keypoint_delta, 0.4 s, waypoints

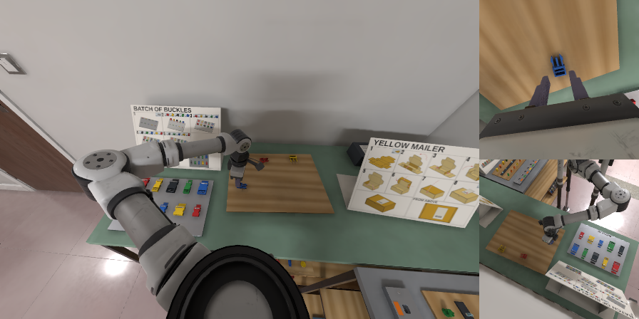R -3 577 419, -1 100 -1, -20 -1 -98, 38. Base. Camera 628, 0 73 69, 100 0 0

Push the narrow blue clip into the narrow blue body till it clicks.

R501522496500501502501501502
